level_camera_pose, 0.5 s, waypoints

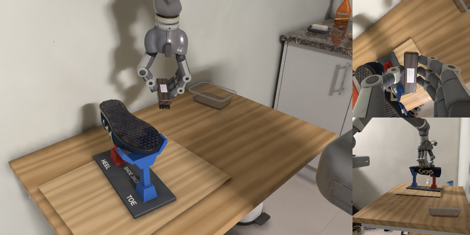R -38 359 824, -8 99 14, 99 6 11, 28, tips 0 -28 175, 30 23 178, 0 24 177, -30 24 177. Base. Camera 588, 0 49 87, 100 1 0
R491590456492599514599506511028t500500500i500500500m500500500r500500500 B500500500

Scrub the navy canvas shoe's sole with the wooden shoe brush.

R505596483484596523594508534013t500523492i500487495m500486495r500488496
